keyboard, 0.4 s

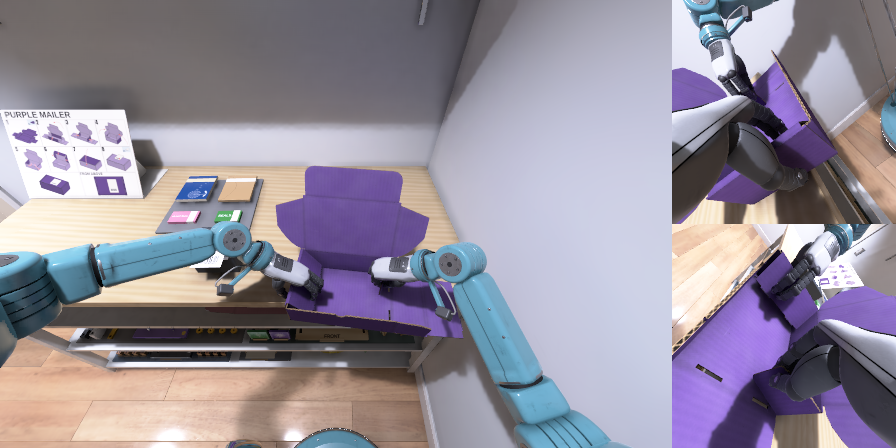R 116 548 326, 0 97 25, -95 -8 30, 0, tips 16 40 123, 20 52 125, 5 50 124. L -91 554 298, 6 100 0, -100 6 3, 51, tips 15 -15 124, 21 -81 125, 4 -83 125. Base. Head 0 46. Camera 1397, 0 72 70, 100 0 0

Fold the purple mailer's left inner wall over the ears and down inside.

L> f6 w2 e1 j1 x5 thumb 0 -7 0 index 0 4 0
